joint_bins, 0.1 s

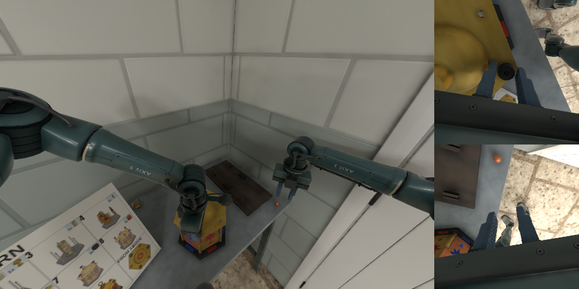R joints 69 53 -75 96 -102 89 70, 479 -283 162, 0 0 -100, -48 -88 0, 31. L joints 108 13 -125 110 -82 57 167, 372 36 156, 0 1 -100, -98 20 0, 30. Torso joints 489. Base. Camera 119 -6 619, 85 -6 -53, -7 -100 0

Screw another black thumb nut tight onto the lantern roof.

128 128 128 128 128 128 128 72 128 128 128 128 128 128 128 70 128 128 128 128
